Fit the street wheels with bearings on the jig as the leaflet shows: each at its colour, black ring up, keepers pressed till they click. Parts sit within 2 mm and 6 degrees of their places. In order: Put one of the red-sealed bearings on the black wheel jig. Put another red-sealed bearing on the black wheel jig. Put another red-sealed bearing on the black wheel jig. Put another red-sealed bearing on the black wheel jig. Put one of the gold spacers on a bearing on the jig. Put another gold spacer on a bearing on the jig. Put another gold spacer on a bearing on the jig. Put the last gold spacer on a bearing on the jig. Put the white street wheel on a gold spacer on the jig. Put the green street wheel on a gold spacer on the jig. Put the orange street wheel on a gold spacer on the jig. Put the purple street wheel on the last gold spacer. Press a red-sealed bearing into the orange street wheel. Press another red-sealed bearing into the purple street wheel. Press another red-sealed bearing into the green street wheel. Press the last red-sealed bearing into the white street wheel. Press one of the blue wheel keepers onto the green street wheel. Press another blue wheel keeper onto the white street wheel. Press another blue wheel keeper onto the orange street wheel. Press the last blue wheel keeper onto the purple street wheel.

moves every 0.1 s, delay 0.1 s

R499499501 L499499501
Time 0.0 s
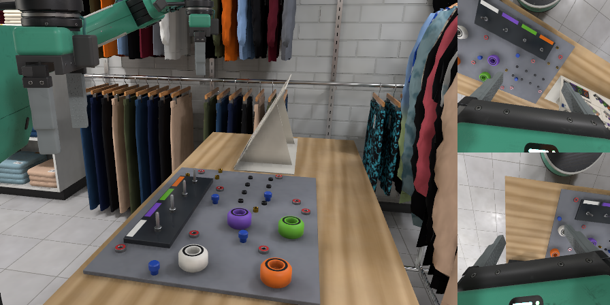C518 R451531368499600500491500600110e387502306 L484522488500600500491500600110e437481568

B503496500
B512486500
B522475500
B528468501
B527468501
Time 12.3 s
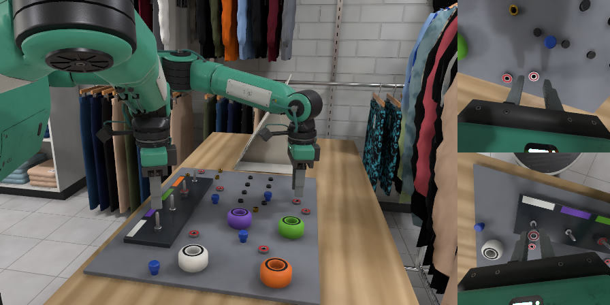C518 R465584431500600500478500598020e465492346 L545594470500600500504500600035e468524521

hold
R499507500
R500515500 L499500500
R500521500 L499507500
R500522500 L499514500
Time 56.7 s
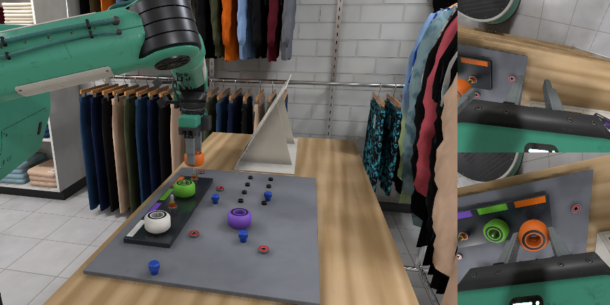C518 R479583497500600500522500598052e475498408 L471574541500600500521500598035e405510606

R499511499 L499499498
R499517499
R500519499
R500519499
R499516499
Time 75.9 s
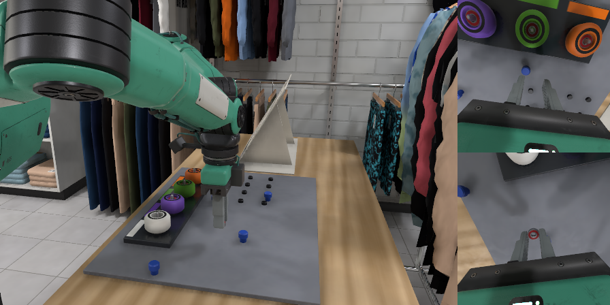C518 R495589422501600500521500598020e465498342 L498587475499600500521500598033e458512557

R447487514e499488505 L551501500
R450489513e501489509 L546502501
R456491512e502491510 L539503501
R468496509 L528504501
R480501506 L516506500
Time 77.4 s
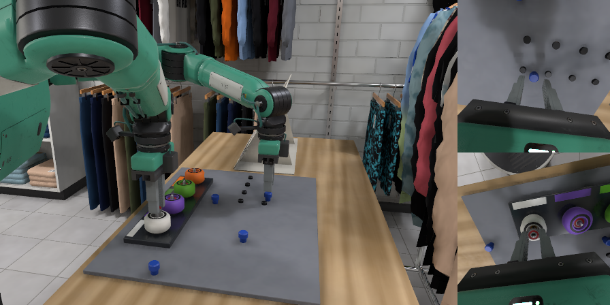C518 R465587431500600500521500598020e466494346 L528593475500600500521500598033e464519541

R499507500 L498513500
L498509500
hold
hold
L500499500
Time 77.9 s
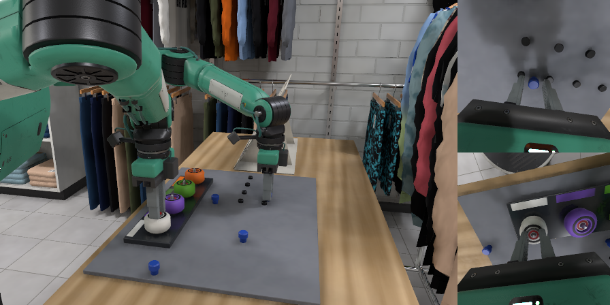C518 R465590431500600500521500598020e467496347 L527598475500600500521500598033e464522541

hold
R499500500500500500510 L499499500500500500466
hold
hold
hold
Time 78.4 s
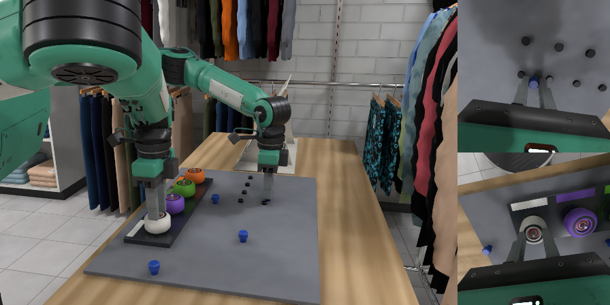C518 R465590431500600500521500598030e467496346 L528598475500600500521500598019e464523541

R499499500 L499498500
R499493498 L496493500
R500487494 L491487500
R502487479e486494478 L477483500
R503493464e479498465 L463482500
R504500452e472505454 L453483500
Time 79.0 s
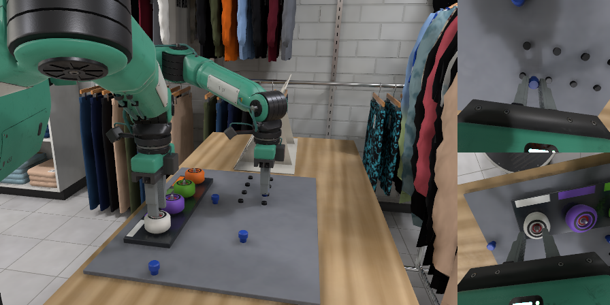C518 R466586427500600500521500598030e464494342 L524594475500600500521500598018e463520544

R505505449500500500503e469510454 L449484500
R505507451e468512457 L448486500
R505507457 L448485500
R503508470e480516476 L448485500
R502508483e489519485 L449486500
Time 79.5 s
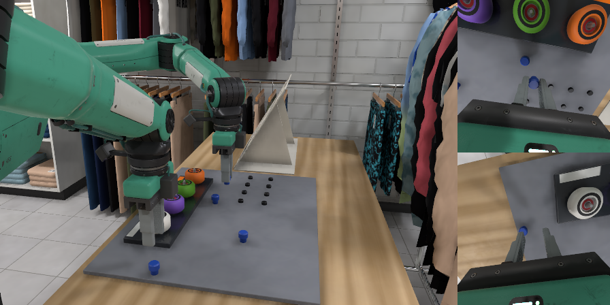C518 R468589402500600501521499598033e447498319 L498586475500600500521500598018e458513557

R501505493e496513493 L452488500e492489512
L458490500
L469495500
L481500501
L491502501
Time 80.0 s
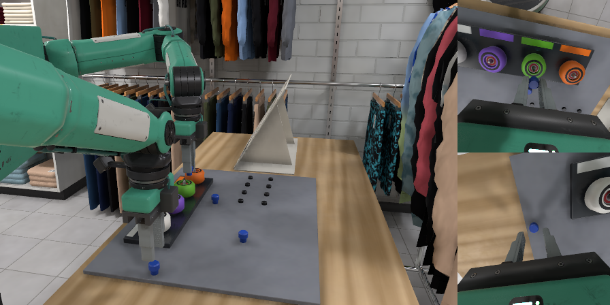C518 R469591398500600500521500598033e444503314 L476581475500600500521500598018e454508563

hold
hold
L499499500
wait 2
L499505501
L499510500
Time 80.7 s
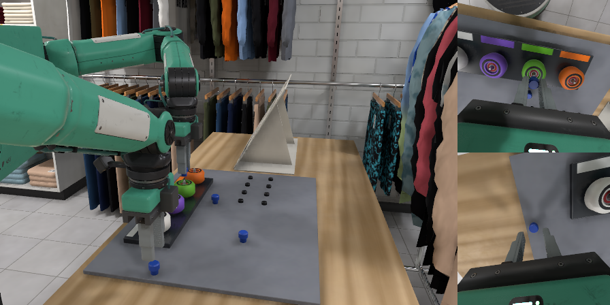C518 R469591398500600500521500598033e444503314 L474582475500600500521500598018e454508564

L499512500
L499511500
L499509501
R499500501 L499507501
R499504501 L499506501
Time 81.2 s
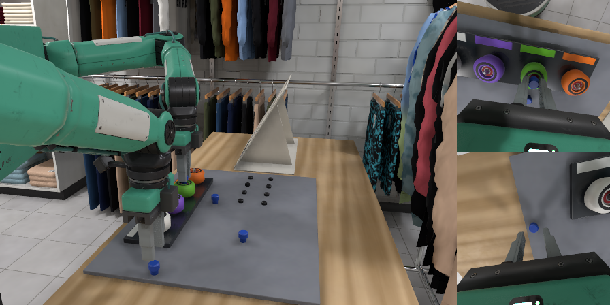C518 R469591398500600500521500598033e444503314 L474587475500600500521500598018e454511563

R499509501 L499507501
R499514500
R499516500 L499505500
R500513500 L499501500
R500508501 L499497500
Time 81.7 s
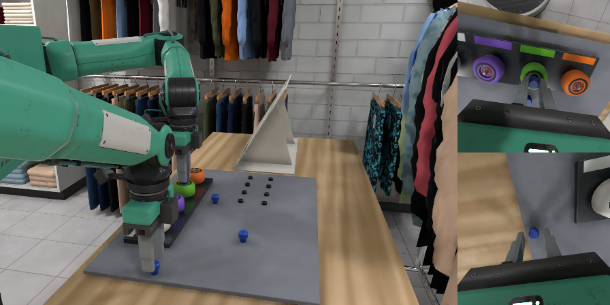C518 R468597398500600500521500598033e445506315 L474587475500600500521500598018e454511563

L499496500
R499500500
hold
hold
L499499500
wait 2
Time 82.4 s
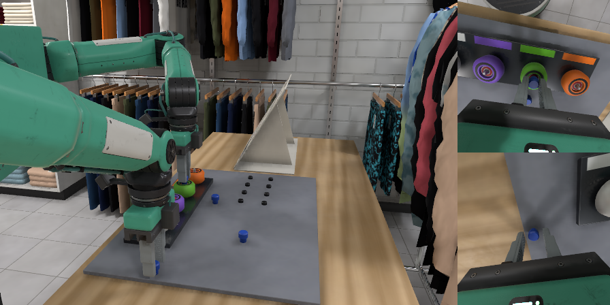C518 R469599398500600500521500598033e446507315 L474587475500600500521500598018e454511563

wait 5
R499499501500500499466 L499499500500500500510
hold
R499499500500500500500
hold
hold
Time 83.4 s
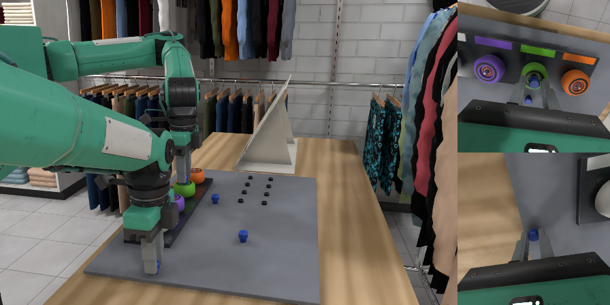C518 R469599398500600500521500598018e446507315 L474587475500600500521500598028e454511563

R498495503 L501496501
R498488506 L503490500
R497481518 L513491498
R495477533 L527498494
R493476545e530483537 L536506493
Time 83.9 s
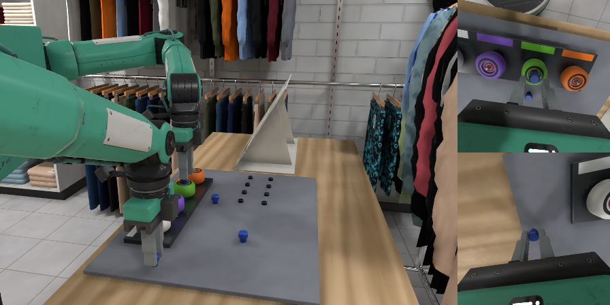C518 R468594403500600500522500598018e450504320 L478584474500600500521500598028e455511561

R493476549e531482543 L538510493499500499505
R493477548e528485544 L530511495
R493480544e523487539 L519511496500500499500
R494487535 L509507498
R496494524
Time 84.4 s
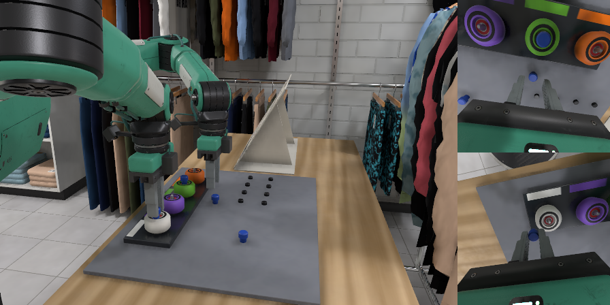C518 R466583424500600500521500598018e462496337 L493589471500600500521500598033e459514555

R497499513
L499500500
hold
hold
R499501500
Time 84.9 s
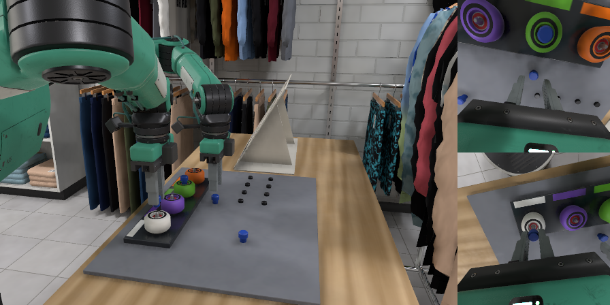C518 R465582431500600500521500598018e465495344 L494590471500600500521500598033e459515555

R499505500
R499510500
R500512500
R500512500
R499509500
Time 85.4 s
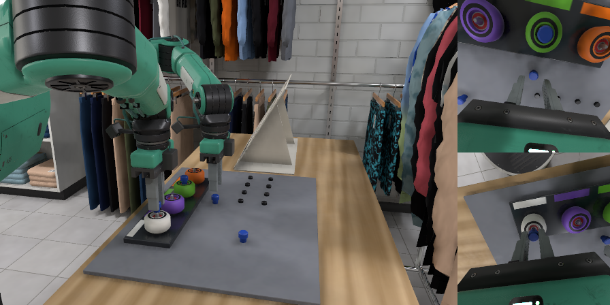C518 R465586431500600500521500598018e466498344 L494590471500600500521500598033e459515555

R499507500
R499505500 L499504500
R499506500 L499509500
R499507500 L500514500
R499506500 L500515500
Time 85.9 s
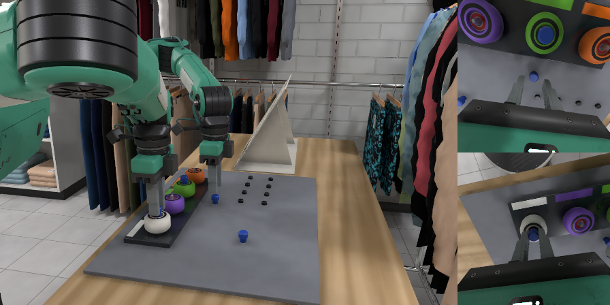C518 R465588431500600500521500598018e467499344 L494592470500600500521500598033e459516555

R499502500 L499513500
R499498500 L499509500
R499497500 L499504501
hold
hold
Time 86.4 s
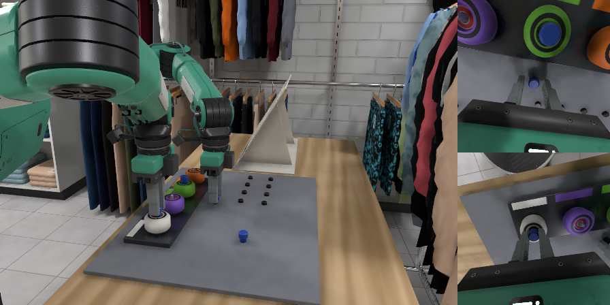C518 R465588431500600500521500598018e466499344 L494598470500600500521500598033e459519554

hold
R499499500
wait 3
R499499500500500500510 L500499500500500500466
hold
L499499500
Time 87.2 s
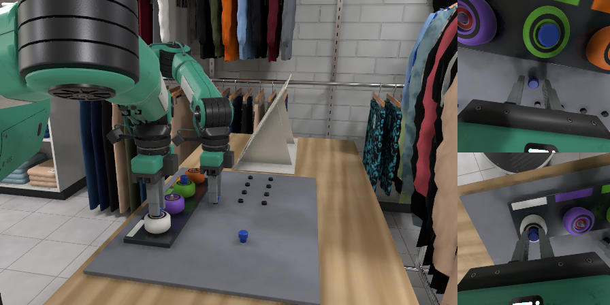C518 R465588431500600500521500598018e466499344 L494598471500600500521500598027e459519554

hold
hold
hold
hold
hold
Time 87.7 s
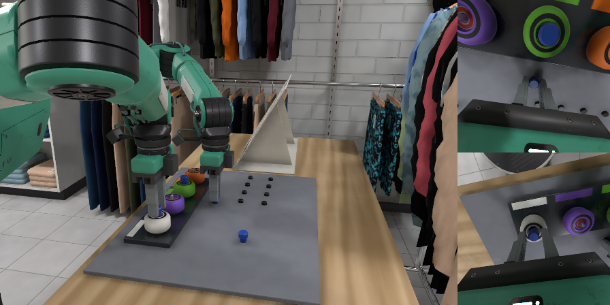C518 R465588431500600500521500598028e466499344 L494598471500600500521500598018e459519554

hold
R501494500 L498494502
R505488499 L496487505
R518490498 L490480515
R533496496 L483477528
R545502495 L478476537
R551505495500500500505e503507503 L476476540
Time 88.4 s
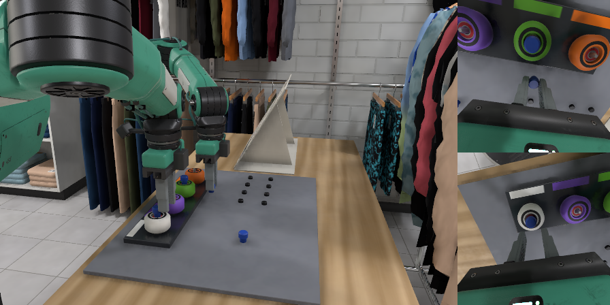C518 R473585430500600500521500598028e465499342 L490591477501600500521500598018e456515561

R552506494e504506505 L477478538
R552505494 L479480534
R549505494 L484488525
R545506494 L489496516
R533507495 L495500508
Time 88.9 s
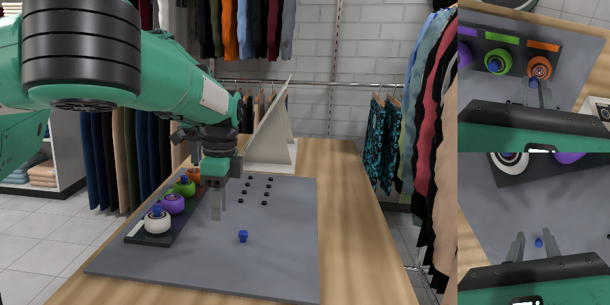C518 R499588426499600500521500598033e467503344 L480581495501600500521500598018e443510579

R519508497 L498500503
R508505499
hold
hold
hold
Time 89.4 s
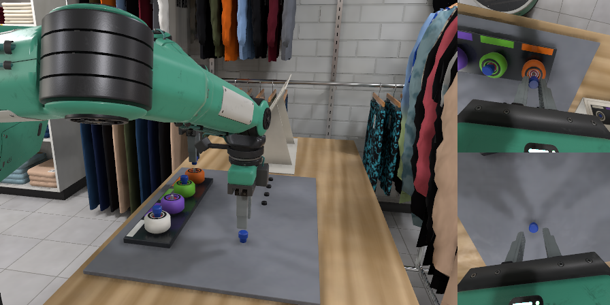C518 R510591425500600500521500598033e469506347 L479582497500600500521500598018e441510581

hold
L499505500
L499510500
L500512500
L500510500
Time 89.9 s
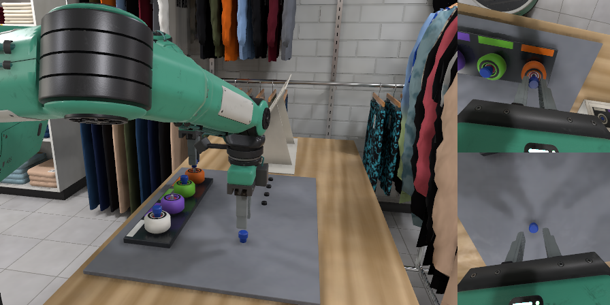C518 R510591425500600500521500598033e469506346 L479584497500600500521500598018e442511581

L499508500e502502498
R499500500 L499507500
R499504500 L499506500
R499509500 L499507500
R500514500
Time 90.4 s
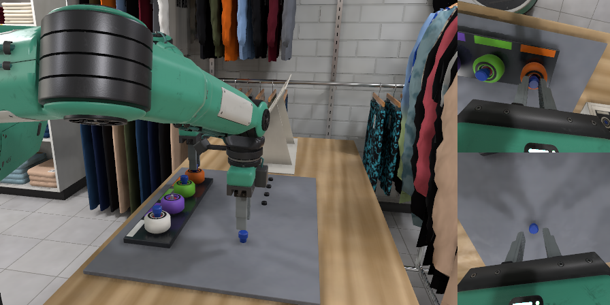C518 R509593425500600500521500598033e469506347 L479587497500600500521500598018e442512580

R500516500e503506505 L499505500
R500513500 L499501500
R500508500 L499497500
L499496500
hold
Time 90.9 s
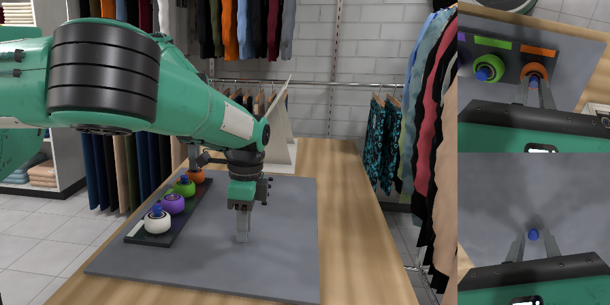C518 R510599425500600500521500598033e470509348 L479587497500600500522500598018e442513580

R498498500
hold
hold
hold
L499499500
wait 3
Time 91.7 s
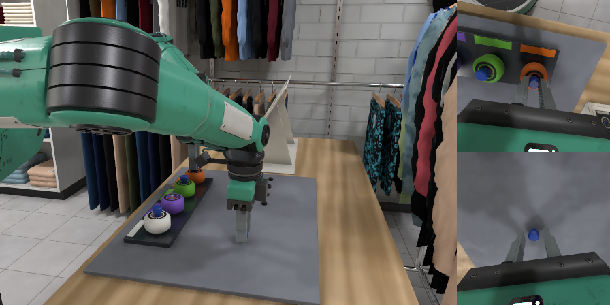C518 R510599425500600500521500598033e470509348 L479587497500600500522500598018e442513580

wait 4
R499499500500500500466 L499499500500500500510
hold
hold
hold
R498498500 L499498500
R496492502 L499490501
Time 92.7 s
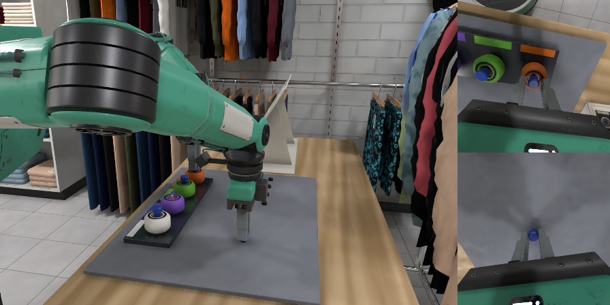C518 R510599425500600500521500598018e470509348 L479587497500600500522500598028e442513580

R490485506 L498480504
R476481516 L496469511
R463480525 L494463519
R455481530 L494460526
R454482531e505487519 L493462529500500500540
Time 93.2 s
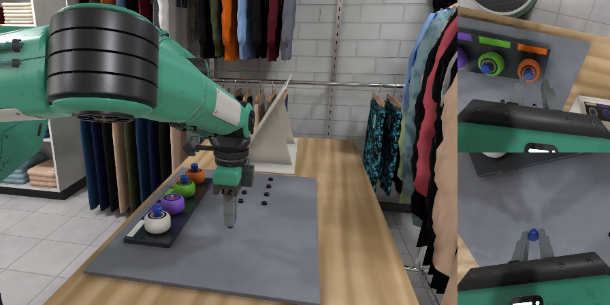C518 R501592431500600500521500598018e470505349 L478576501500600500522500598028e437508585

R454482531e505484521 L493466528500500500540
R454482530 L494473524500500500540
R456484528 L496483517500500500530
R462487525 L497492510
R473494518 L499497505
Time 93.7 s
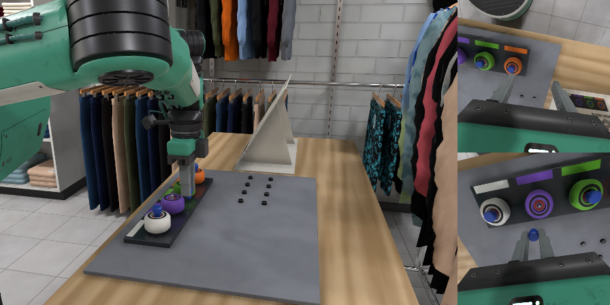C518 R478583447500600500521500598018e472497360 L475561514501600499522501598077e426503594

R483499511
R491501504
hold
R499500499
hold
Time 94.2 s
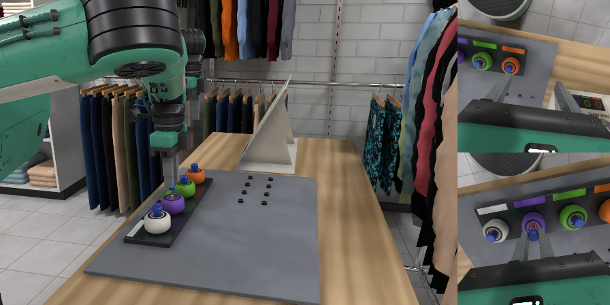C518 R470582453500600500521500598018e474496365 L475560516500600500522500598080e425503594

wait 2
R499505499
R499510499
R500512499 L499499499
R500511499
R499509499
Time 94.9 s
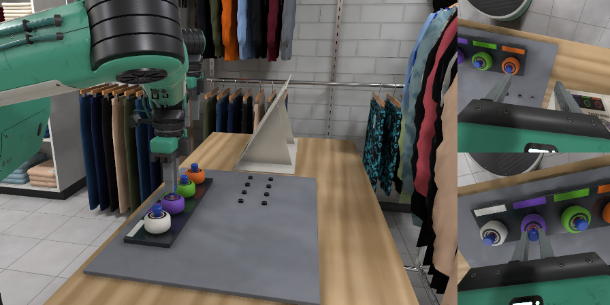C518 R470586453500600500521500598018e475499366 L475560516500600500522500598080e425503594

R499507500
R499505500
R500506500
hold
hold
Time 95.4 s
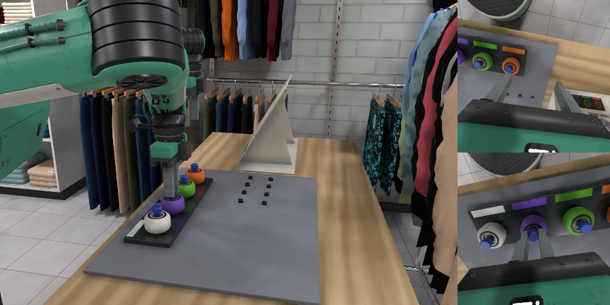C518 R470588453500600500521500598018e475500366 L475560516501600500522500598080e425503594

R499502500
R499498500
R499497500
hold
hold
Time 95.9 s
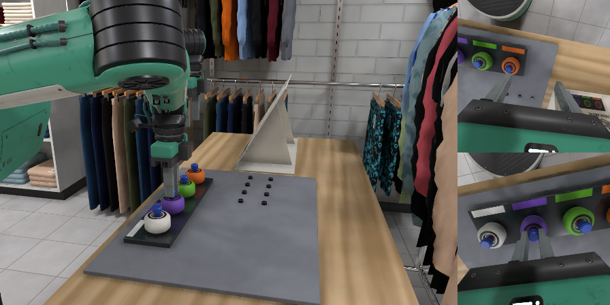C518 R470588453500600500521500598018e475500366 L476560516500600500522500598080e425503594

hold
R499499499
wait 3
R499499499500500500510
hold
hold
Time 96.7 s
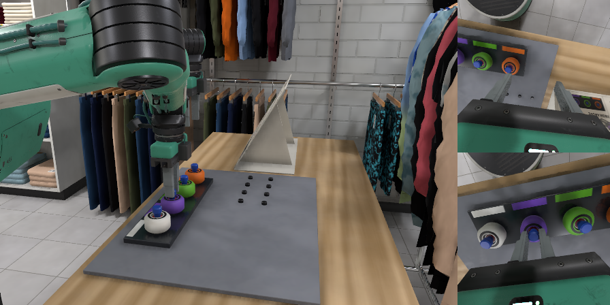C518 R470588453500600500521500598028e475500366 L475560516500600500522500598080e424503594

hold
R499499500
R499492500
R499482499500500500540
R498470497500500500540
R495462493500500500540
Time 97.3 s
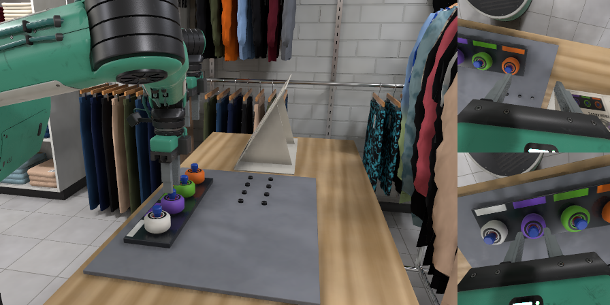C518 R470583453500600500521500598048e474498365 L475560516500600500522500598080e425503594

R489460485500500500521
R483463476e485479474
R479469471
R479476471
R483484477
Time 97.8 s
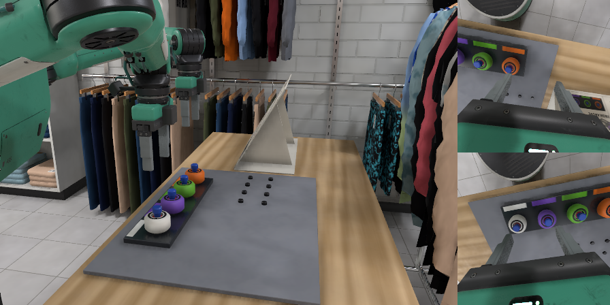C518 R462565443500600500522500598079e467488354 L475560516500600499522500598080e425503594

R489489484
R494494492
hold
hold
hold
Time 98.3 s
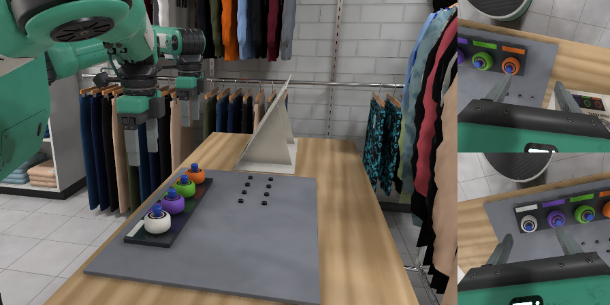C518 R459561437500600500522500598079e463486347 L475560516500600500522500598080e425503594

hold
hold
hold
hold
hold
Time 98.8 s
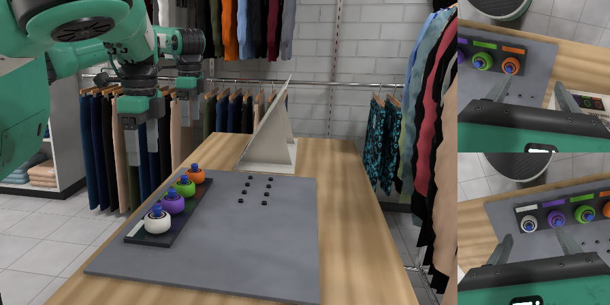C518 R459561437500600500522500598079e463486347 L475560516500600500522500598080e425503594

hold
hold
hold
hold
hold
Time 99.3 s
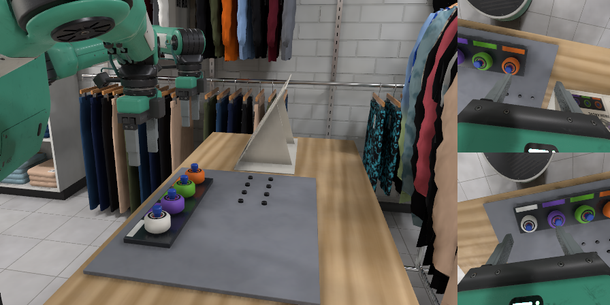C518 R459561437500600500522500598079e463486347 L475560516500600500522500598080e425503594

done
